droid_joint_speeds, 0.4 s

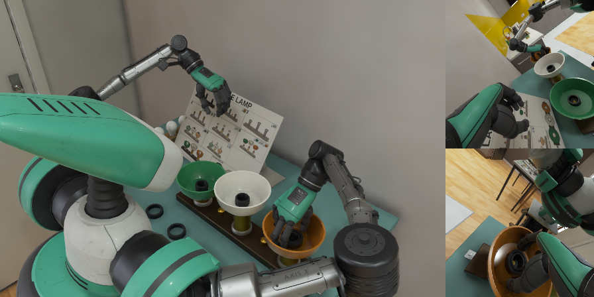R joints 116 42 -108 92 133 -106 -126, 418 -177 121, 0 2 -100, -100 8 0, 69, tips 15 4 125, 24 88 126, 6 88 125, -10 40 66, -22 39 59. L joints 110 55 -78 76 129 -85 -52, 539 228 273, 3 -14 -99, -17 97 -15, 27, tips 15 -25 125, 21 -68 125, 4 -67 125, -13 -68 122, -27 -71 109. Torso joints 225. Base. Camera -137 -504 823, 57 59 -57, 71 -70 -1

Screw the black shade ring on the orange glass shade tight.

[0.26, -0.32, -0.27, 0.19, -0.42, -0.24, -1.33, 0.28, 0.000, 0.000, 0.000, 0.000, 0.000, 0.000, 0.000, 0.000, 0.000, 0.000, 0.000, 0.000, 0.000, 0.000, 0.000, 0.00, 0.00, 0.00, 0.00, 0.00, 0.00, 0.00, 0.72, 0.000, 0.000, 0.000, 0.000, 0.000, 0.000, 0.000, 0.000, 0.000, 0.000, 0.000, 0.000, 0.000, 0.000, 0.000, -0.001, 0.000, 0.000, 0.000]
